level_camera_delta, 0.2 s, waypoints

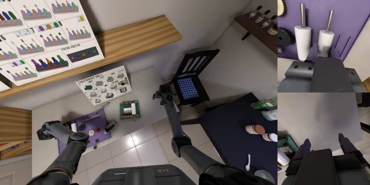R 189 822 265, 0 100 0, 100 0 6, 94. L -645 904 -31, 0 100 0, -92 0 -38, 39. Base. Camera 939, 0 93 36, 100 0 0

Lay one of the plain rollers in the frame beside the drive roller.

R500500500 L504456502500500500461 B500500500
